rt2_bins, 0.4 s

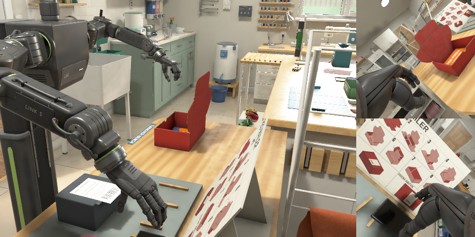R 545 -590 127, 0 0 -100, 99 -17 0, 77, tips 13 -7 104, 17 81 107, 3 85 105, -10 86 102, -24 85 87. L 427 366 178, 26 -15 -95, -86 41 -30, 28, tips 12 -19 104, 20 -60 105, 5 -60 105, -8 -33 56, -18 -32 50. Base. Camera 707 -1128 535, -15 93 -34, 99 17 2

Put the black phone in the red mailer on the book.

0 127 128 94 128 128 125 10 128 128 128 128 128 128 128 128 128 128 128 128 128 128 128 128 128 128 128 128 128 168 128 128 128 128 128 128 128 128 128 128 128 128 128 128 128 128 128 128
